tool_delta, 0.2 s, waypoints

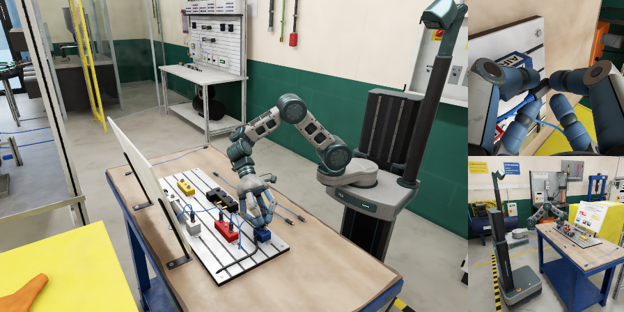R 90 618 795, 28 63 -72, -40 -61 -69, 22, tips 0 -22 156, 18 0 156, 0 19 156, -19 0 156. Base. Camera 706, 0 43 90, 100 1 0

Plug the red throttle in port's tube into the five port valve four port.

R523532456505482453478t500524487i468500478m500467479r534500477 B501500500
